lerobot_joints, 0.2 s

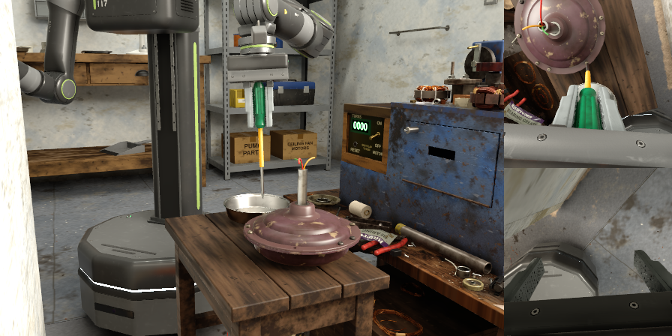R joints 8 3 107 3 -115 3, 424 -234 624, 0 0 -100, 0 -100 0, 110. L joints 3 54 100 50 -95 -153, 419 511 687, 7 7 -100, 32 -95 -5, 23. Torso joints 572. Camera 1217 816 778, -91 -36 -21, -37 93 0
{"right_j1.pos": 8.0, "right_j2.pos": 2.6, "right_j3.pos": 107.4, "right_j4.pos": 3.0, "right_j5.pos": -115.0, "right_j6.pos": 2.9, "right_grip.pos": 100, "left_j1.pos": 2.6, "left_j2.pos": 54.3, "left_j3.pos": 99.5, "left_j4.pos": 50.1, "left_j5.pos": -94.6, "left_j6.pos": -153.4, "left_grip.pos": 21, "t1.pos": 571.6}

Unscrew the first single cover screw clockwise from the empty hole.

{"right_j1.pos": 8.0, "right_j2.pos": 2.6, "right_j3.pos": 107.4, "right_j4.pos": 3.1, "right_j5.pos": -115.0, "right_j6.pos": 2.9, "right_grip.pos": 100, "left_j1.pos": 4.8, "left_j2.pos": 53.4, "left_j3.pos": 92.2, "left_j4.pos": 52.9, "left_j5.pos": -95.5, "left_j6.pos": -160.7, "left_grip.pos": 0, "t1.pos": 571.5}
